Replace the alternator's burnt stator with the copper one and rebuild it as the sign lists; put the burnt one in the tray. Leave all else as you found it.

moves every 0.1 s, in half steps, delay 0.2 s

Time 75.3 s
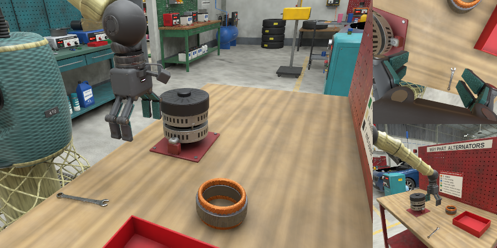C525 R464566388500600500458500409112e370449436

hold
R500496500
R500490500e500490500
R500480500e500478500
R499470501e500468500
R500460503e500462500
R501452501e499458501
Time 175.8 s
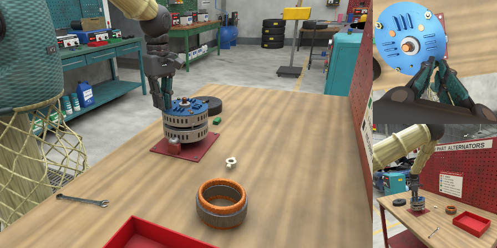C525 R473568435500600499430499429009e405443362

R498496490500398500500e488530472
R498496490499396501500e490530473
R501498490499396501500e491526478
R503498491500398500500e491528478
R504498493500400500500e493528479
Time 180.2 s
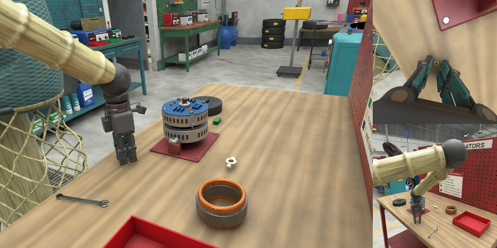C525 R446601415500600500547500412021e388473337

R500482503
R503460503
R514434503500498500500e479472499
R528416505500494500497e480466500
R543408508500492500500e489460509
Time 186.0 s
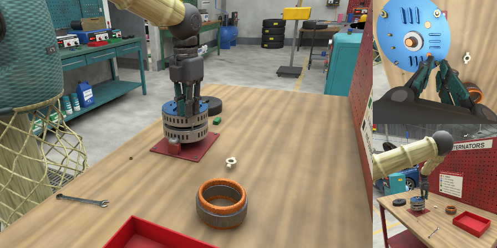C525 R494568421500600500575500434010e407460354

R510502498500398500500e501526490
R510502501500398500500e503518494
R510502504500396500500e506522494
R510502504500394500500e506522494
R507502507500394500500e506520497
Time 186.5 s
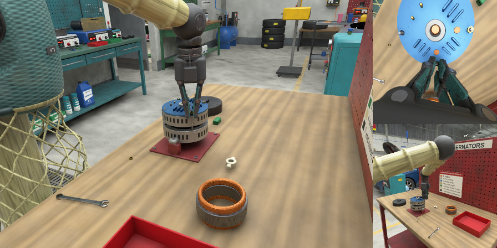C525 R496568420500600500598500518009e408466352

R506502508500394500500e506520497
R504502510500394500500e506520497
R504502510500404500500e504514499
R502502507500440500500e501508499
hold
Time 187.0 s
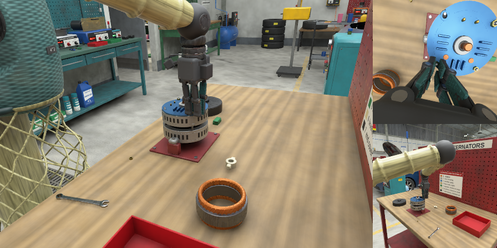C525 R499568422500600500541500591009e410471352

hold
hold
R497502497500540500510
R496502493500582500508e494494497
R493502493500600500500
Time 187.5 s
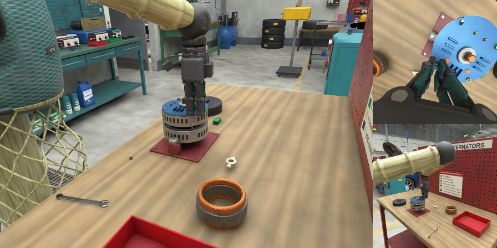C525 R499568422500600500525500597009e410471352

R493502493500604500500
R493502493500604500500e493482502
R491502494500604500500e493488499
R489502497499602499500e494482503
R490502502499602499500e496476507
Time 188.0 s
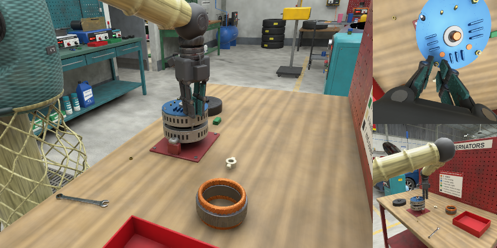C525 R497568421500600501590500543017e408467352

R490502504500602500500e499482507
R492502506500600500500e500480508
R493502504499594499500e502476513
R496502504499560499500
R500502503500514500489
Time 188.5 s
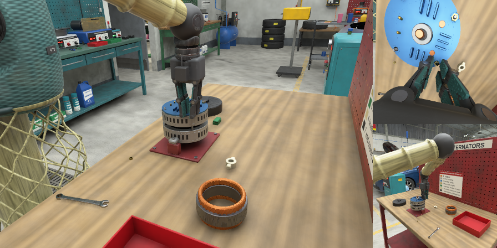C525 R494568420500600500583500444017e407460354

R506502500500462500500
R508502497500420500500e501522490
R510502498500402500500e503528489
R510502498500398500500e503524491
R510502501500396500500e504524493
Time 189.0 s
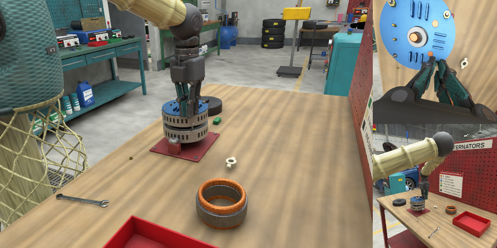C525 R495568420500600500593500463009e407463353

R510502504500396500500e506524494
R509502506500394500500e506520497
R509502508500394500500e507518498
R507502510500394500500e507518498
R504502510500396500500e506518497
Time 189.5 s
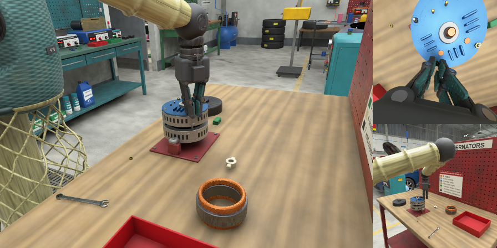C525 R497568420500600501584500554009e409468352

R503502511500404500500e504516499
R502502507500438500500e503514497
R499502501500484500510
R497502497501538499508
R494502494501578499500
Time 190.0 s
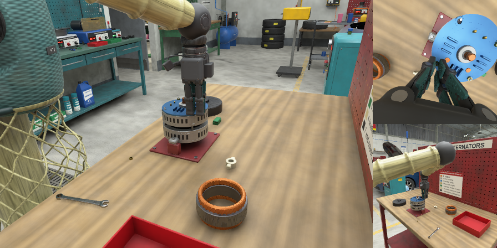C525 R499568422500600500525500597010e410471352

R496502493500598500500e494488500
R494502494500604500500e494488500
R493502493500604500500e493484502
R490502493500604500500e494482503
R489502500500604500500e496480504
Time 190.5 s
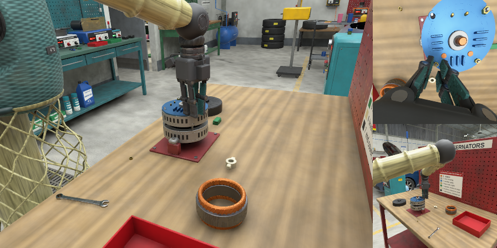C525 R497568421500600501580499560017e409468352

R492502503499602499500e499478507
R490502504499600499500e499476510
R490502504500600500500e499478510
R492502506500594500500e502482510
R496502504500558500500
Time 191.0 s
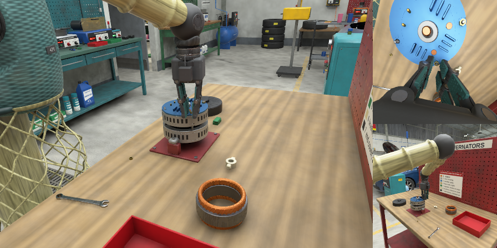C525 R494568420501600500592499460017e407461353

R501502501499514501489
R506502500499462501500
R508502497500420500500e500520492
R510500498500402500500e498526487
R510500498500400500500e501524490
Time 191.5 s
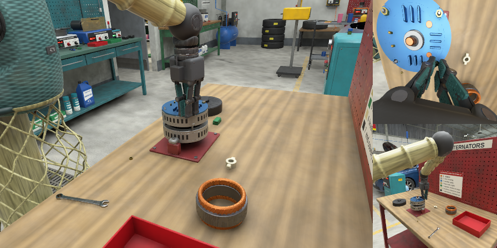C525 R494568421500600500585500447009e407462353

R510500501500396500500e504522493
R510500504500394500500e506524494
R509500506500396500500e506520497
R509500508500394500500e506518497
R507500510500394500500e506518497
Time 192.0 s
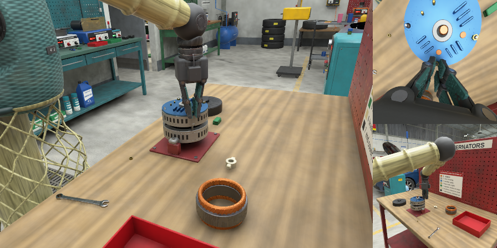C525 R497568420500600500593500537009e408468352

R504500510500396500500e506520497
R503500511500404500500
R502500507501440501500
R499500504501476501500
R499500501
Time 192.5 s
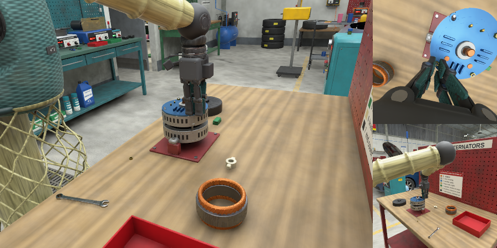C525 R499568422500600500534500594009e410471352

hold
hold
R497500497500542500510
R494500494500584500508e493488499
R493500493500602500500e491490497
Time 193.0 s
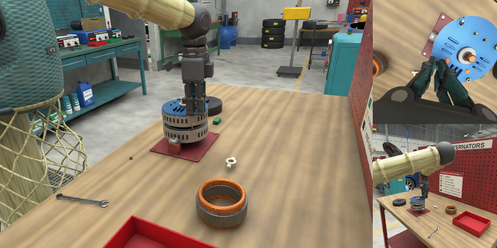C525 R499568422500600501535500594011e410470352

R493502493500604500500e491488497
R493500493499604499500e493482502
R491500494499604499500e494480503
R490502499500602500500e496482504
R490502502500602500500e497480506
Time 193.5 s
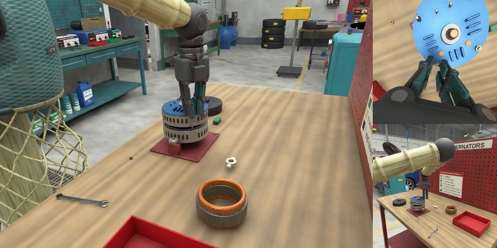C525 R496568420501600500597499524017e408466352

R490502504500600500500e499480507
R492502506500600500500e500480508
R492502506499594499500e500478511
R496500504499558499500
R500502503500514500489
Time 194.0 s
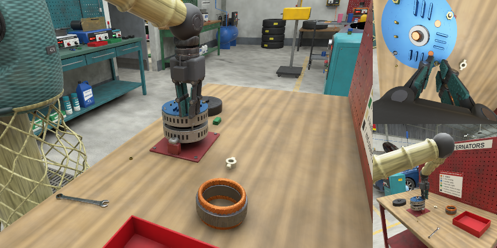C525 R494568421501600500578500438017e407461354

R506502500500462500500
R507500496500422500500e501522490
R508500497500402500500e503528489
R510500498500398500500e503524491
R510500501500398500500e504520496
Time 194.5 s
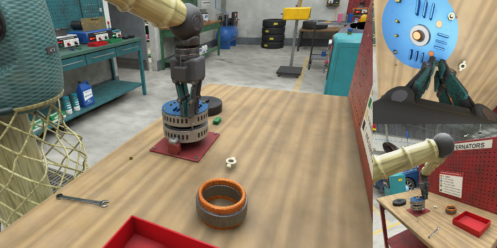C525 R495568420500600500593500462009e407462353

R511500503500396500500e504520496
R510500504500396500500e506518497
R509500506500396500500e506518497
R507500507500396500500e506520497
R504500510500398500500e506518497
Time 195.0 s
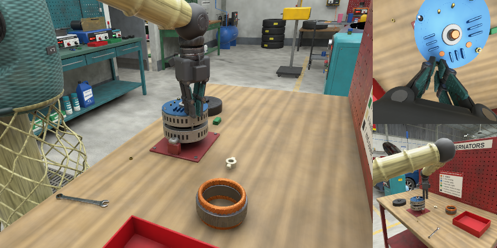C525 R498568421500600500578500563009e409468352

R504500510500406500500e504514499
R502500507501442499500
R500500503501486499510
R497500497500538500508
R496500493500580500500e496492499
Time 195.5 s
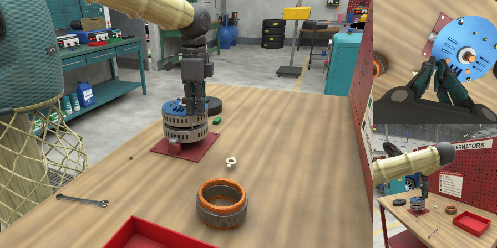C525 R499568422500600500525500597009e410471352

R496500493500600500500e494492497
R493500493500604500500e493486499
R491500494500606500500e493480502
R489500497500604500500e493476504
R489500500499604499500e494478506
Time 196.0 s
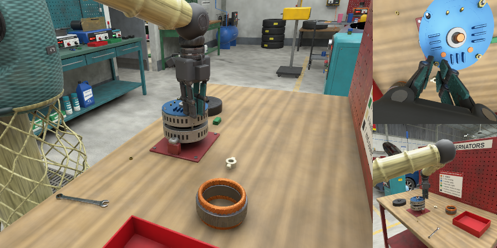C525 R497568420500600501586500551017e409469351

R490500502499600499500e497482506
R492500503500598500500e499480507
R492500503500600500500e500480508
R492500506500594500500e500478511
R494500506500558500500e502486507
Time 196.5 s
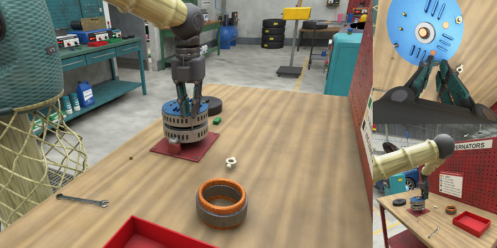C525 R494568420500600500592500460017e407463353

R500500503500514500489
R504500499500462500500
R507500496500420500500e500520492
R508500497500402500500e501526490
R508500497500402500500e501520493
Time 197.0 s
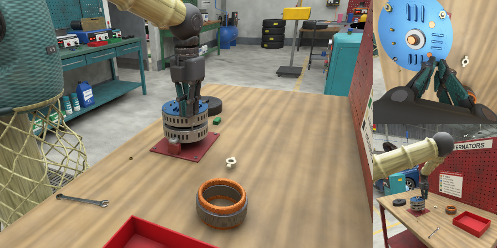C525 R494568421500600500585500447009e407461354

R508500500500400500500e503520494
R510500501499396499500
R510500504499396499500e506518497
R509500506500396500500e507524496
R507500507500396500500e506520497
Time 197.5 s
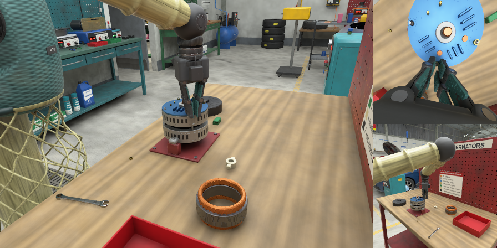C525 R497568421500600500589500546009e408467352

R506500508500398500500e506514500
R504500510500404500500e506514500
R503500506500440500500e503512497
hold
hold
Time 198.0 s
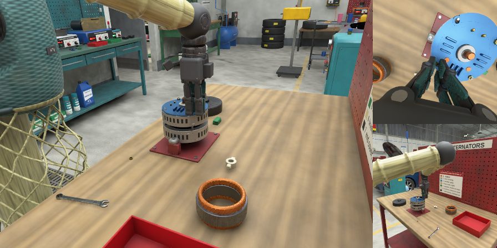C525 R498568422499600500525500597009e410472352

hold
R499500496500542500510
R496500493500584500508e494486500
R494500494499602499500e494486500
R493500493499604499500e493482502
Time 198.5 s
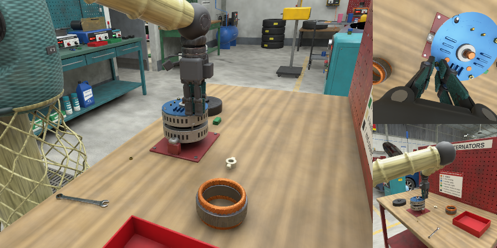C525 R498568421500600501552500586019e409470351

R491500494500604500500e493482502
R491500497500604500500e494482503
R489500500500604500500e496480504
R490500502500600500500e497480506
R492500503499600499500e499480507
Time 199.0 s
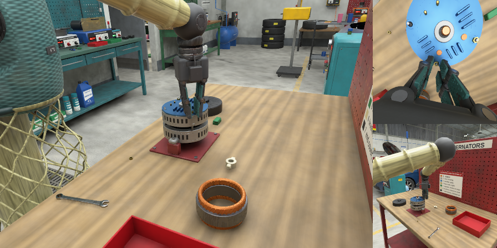C525 R496568420500600500600500505017e408466352

R490500504500600500500e499478510
R492500506500594500500e500478511
R494500506500558500500
R499500501500514500489
R504500499500462500500
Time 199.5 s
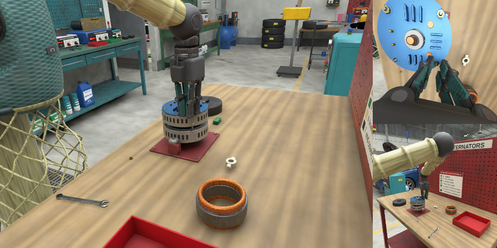C525 R494568421500600500573500432017e407460354

R507500496500420500500e500518492
R508500497500402500500e501524490
R510500498500400500500e503524491
R510500501500400500500e504522493
R510500504500398500500e506522494
